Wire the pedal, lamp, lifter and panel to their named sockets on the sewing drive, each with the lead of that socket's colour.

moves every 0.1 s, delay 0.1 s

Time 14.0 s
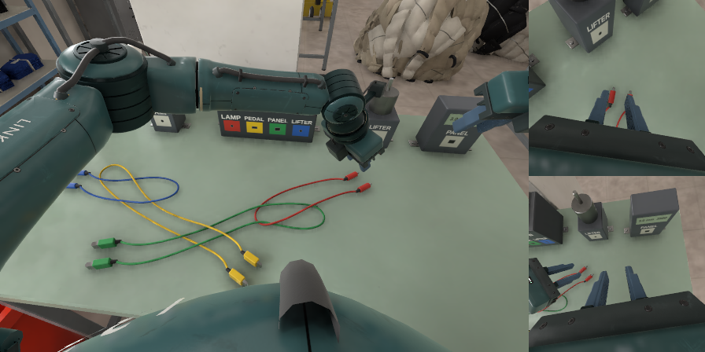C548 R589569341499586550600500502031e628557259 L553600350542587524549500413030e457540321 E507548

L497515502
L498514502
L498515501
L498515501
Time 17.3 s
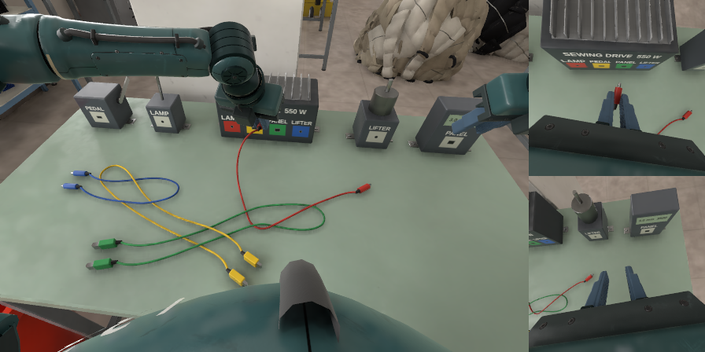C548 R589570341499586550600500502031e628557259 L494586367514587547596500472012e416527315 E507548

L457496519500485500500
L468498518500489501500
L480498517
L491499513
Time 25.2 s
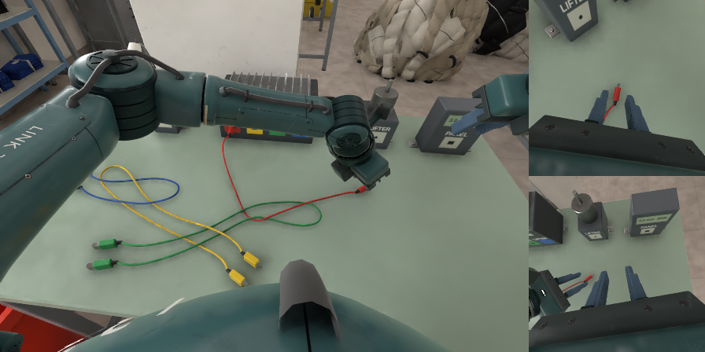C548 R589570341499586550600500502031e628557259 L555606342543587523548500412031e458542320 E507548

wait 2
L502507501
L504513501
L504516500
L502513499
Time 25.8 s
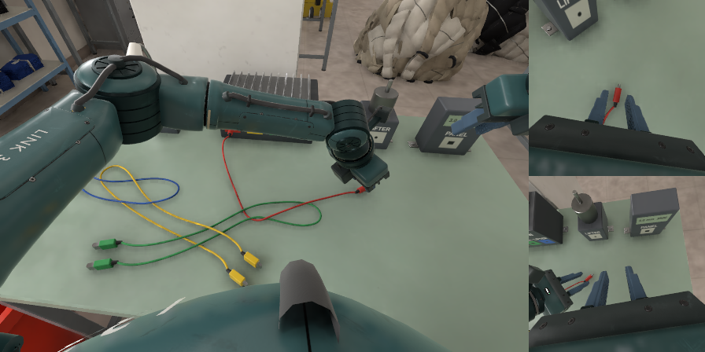C548 R589570341499586550600500502031e628557259 L556610342543587523548500412031e460545320 E507548

L500510500
L500507500
L500504500
hold
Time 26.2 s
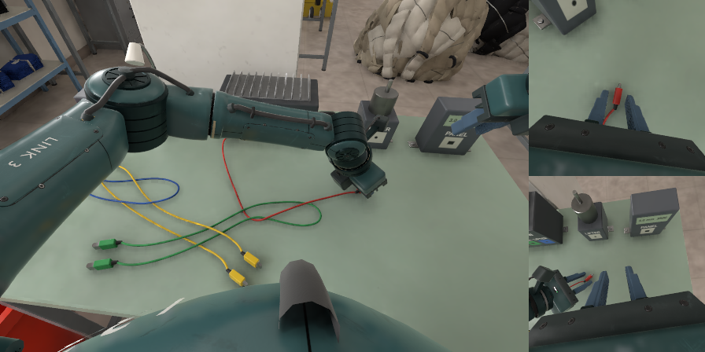C548 R589570341499586550600500502031e628557259 L556614342543587523548500412031e460547320 E507548

hold
L500500500500500500469
hold
hold
hold
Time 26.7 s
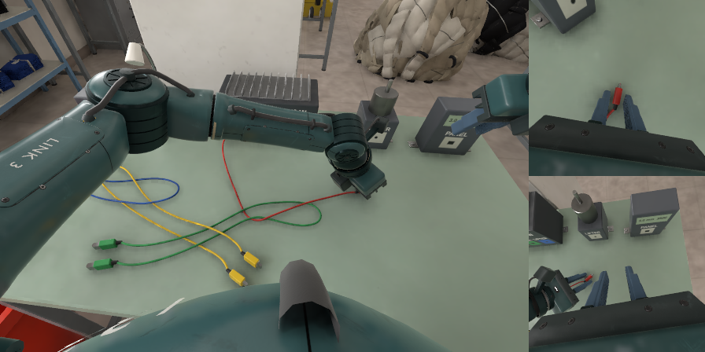C548 R589570341499586550600500502031e628557259 L556614342543587523548500412016e460547320 E507548

hold
hold
L499497500
L497486500
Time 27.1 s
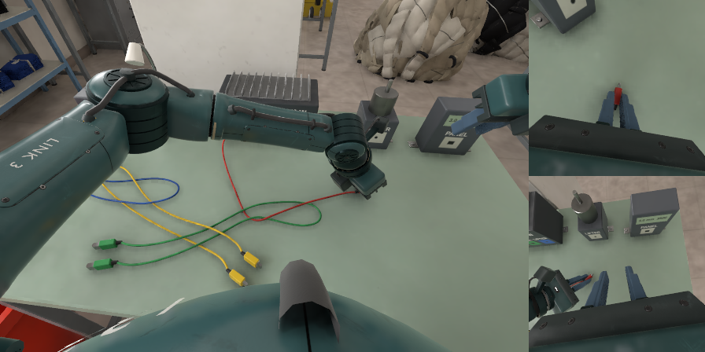C548 R589570341499586550600500502031e628557259 L556614342543587523548500412011e460546320 E507548

L493474502500498500500e492481503
L479467505500494500500
L464467508500490500500
L453472510500489500500
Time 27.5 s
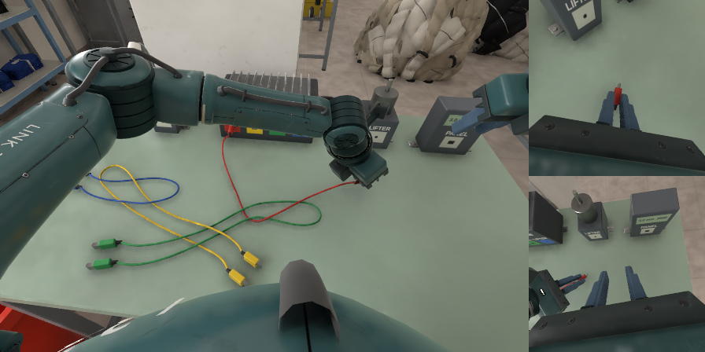C548 R589570341499586550600500502031e628557259 L550603343542587526553500415011e451538321 E507548

L449478511500488500500
L447484512499488500500e455486497
L446487513499488500500e455486494
L445489513500488500500e455490491
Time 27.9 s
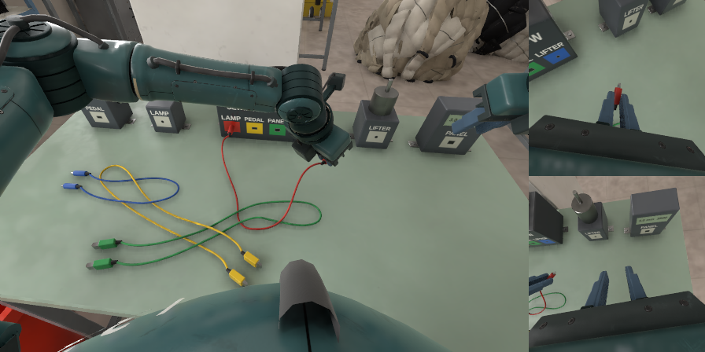C548 R589570341499586550600500502031e628557259 L529594348537587533567500425011e432532320 E507548

L445490513500488500500e455492488
L445491513500488501500
L445492513500488501500
L445493513500488500500
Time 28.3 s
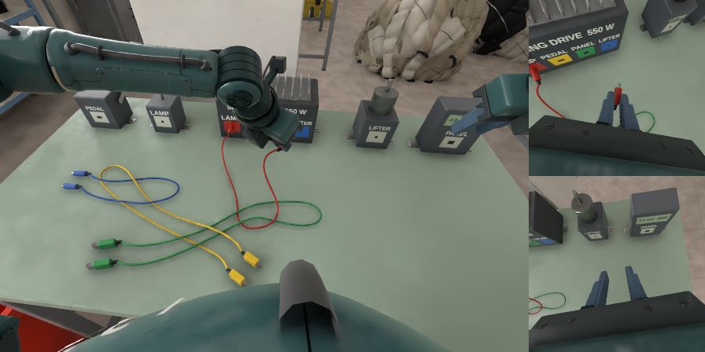C548 R589570341499586550600500502031e628557259 L505589354531587539579500438011e414529314 E507548

L445493514500488500500e463497480
L444494514499487500500e464498478
L444495514499488500500e469499478
L444495515500488500500e471499477
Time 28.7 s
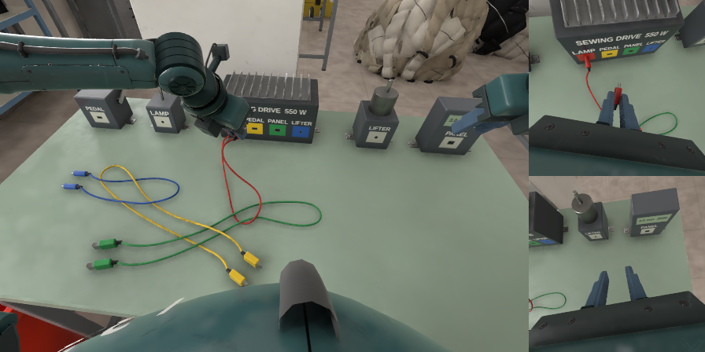C548 R589570341499586550600500502031e628557259 L482587359524587543589499454011e398529305 E507548

L445495515500488501500
L445495515500488501500
L445496516500488500500
L445496517500487500500
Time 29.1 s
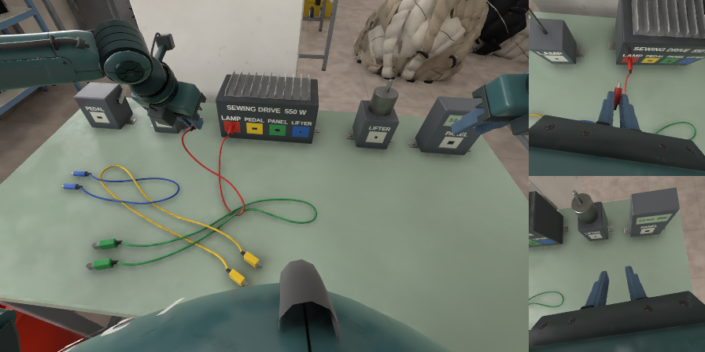C548 R589570341499586550600500502031e628557259 L458585366515587547595500469011e387530295 E507548

L446497517500488500500
L452497517500490500500
L459498517500492500500e494500492
L472498516500495501500e499497498
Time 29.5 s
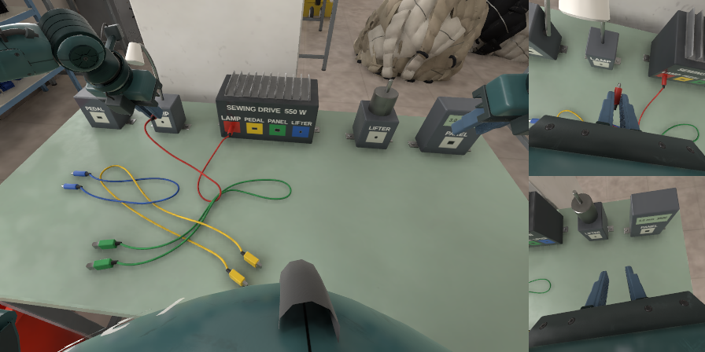C548 R589570341499586550600500502031e628557259 L437584373508587548599499485011e382531290 E507548

L483498514
L493499509
hold
L500500500
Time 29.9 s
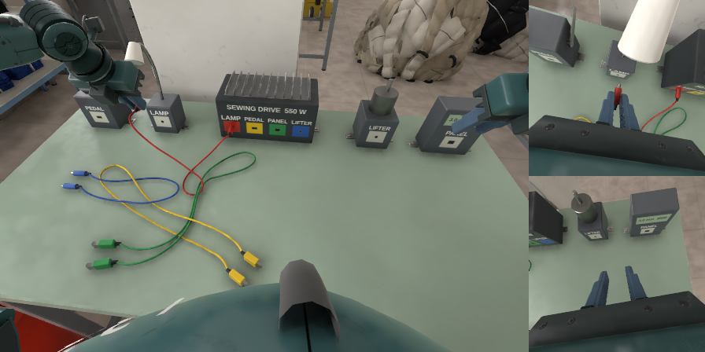C548 R589570341499586550600500502031e628557259 L431583378506587548599500488011e383531290 E507548

hold
hold
hold
L500510501
L501520503
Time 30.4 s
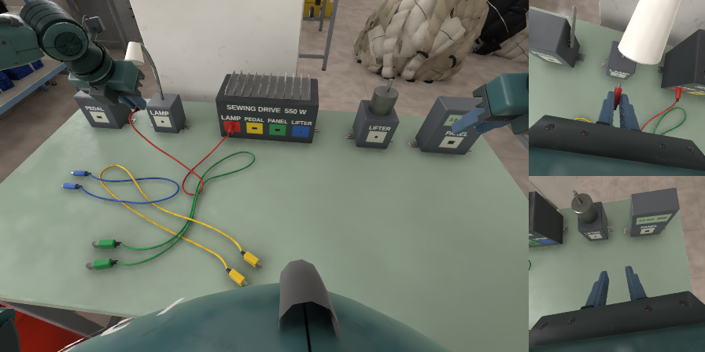C548 R589570341499586550600500502031e628557259 L430584378506587549599500488011e383531290 E507548

L502529505
L502531506
L502532507
L501531509
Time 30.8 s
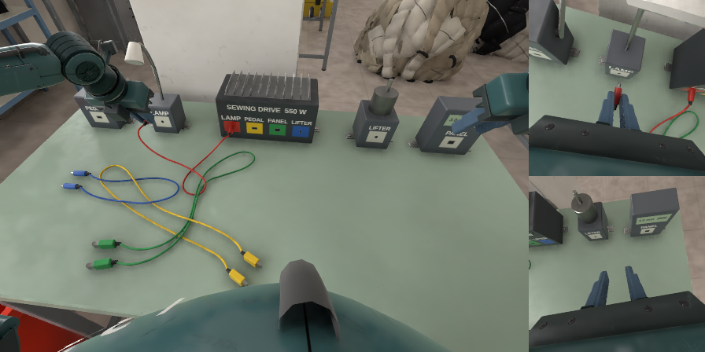C548 R589570341499586550600500502031e628557259 L431597380506587548599500488011e385535293 E507548

L502525510e509505511
L502518510
L501509509
L500504506
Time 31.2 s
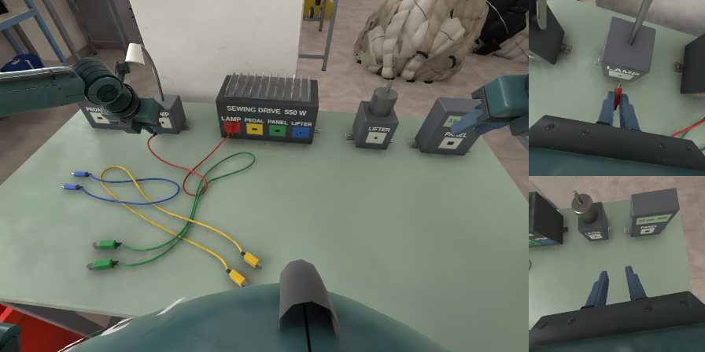C548 R589570341499586550600500502031e628557259 L432606384506587548599500488011e388538297 E507548

L501500504
hold
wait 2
L499500501
L499499502
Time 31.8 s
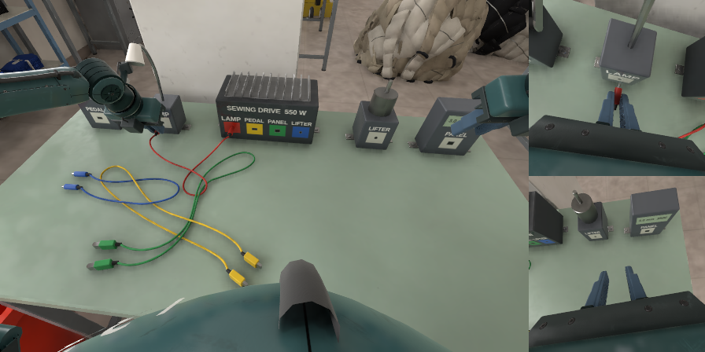C548 R589570341499586550600500502031e628557259 L432606385506587548599500488011e389538298 E507548

L500499504
L501499506
L501500507
L501500507
